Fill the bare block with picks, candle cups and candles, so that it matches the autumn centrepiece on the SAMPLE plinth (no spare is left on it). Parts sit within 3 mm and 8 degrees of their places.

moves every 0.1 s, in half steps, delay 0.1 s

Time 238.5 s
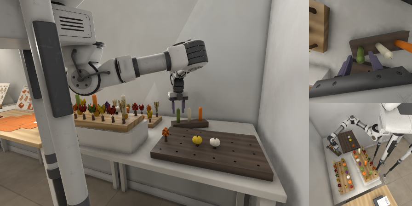C513 R535570478500600500599500512049e535492390

hold
R500500500
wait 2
R500500500500500500467
hold
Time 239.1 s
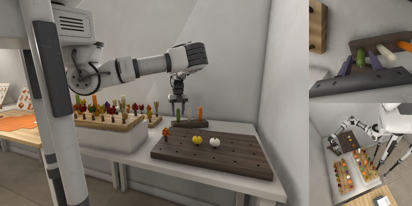C513 R535573479500600500599500512049e535493390

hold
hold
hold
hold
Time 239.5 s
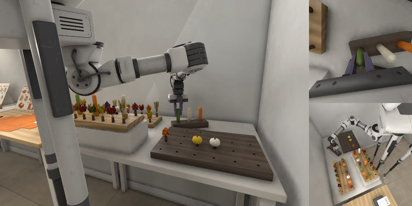C513 R535573479500600500599500512021e535493390

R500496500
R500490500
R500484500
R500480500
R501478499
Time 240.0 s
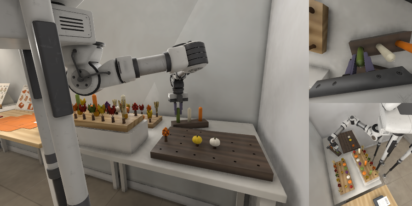C513 R535571479500600501599500512021e535493390

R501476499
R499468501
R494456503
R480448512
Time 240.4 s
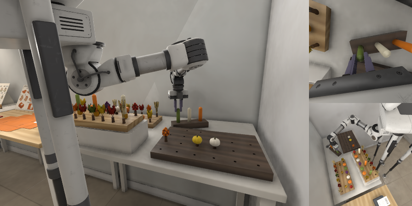C513 R535566479500600501599500512021e535490389

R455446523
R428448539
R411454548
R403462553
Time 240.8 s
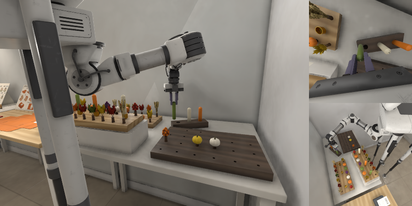C513 R527555483500600501599500512021e533484393

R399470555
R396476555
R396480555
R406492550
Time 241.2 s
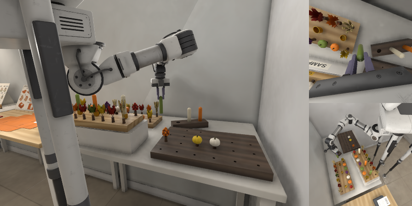C513 R507549494500600501599500512021e529480406

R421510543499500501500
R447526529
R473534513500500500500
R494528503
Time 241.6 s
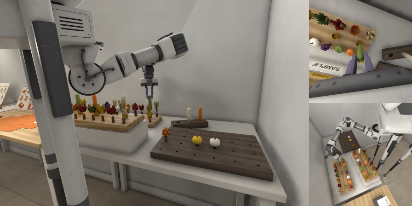C513 R490550503500600500599500512021e524481419

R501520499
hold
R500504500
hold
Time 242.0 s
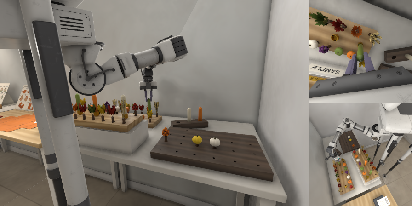C513 R490554503500600500599500512021e524483420

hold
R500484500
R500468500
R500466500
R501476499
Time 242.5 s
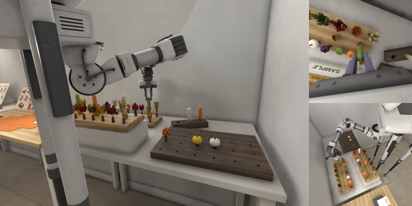C513 R490551503500600500599500512021e524481420

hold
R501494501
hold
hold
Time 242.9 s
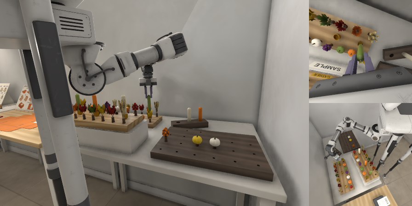C513 R490548503500600500599500512021e523480419

hold
R500502500
R500508500
R499512501
R499512501
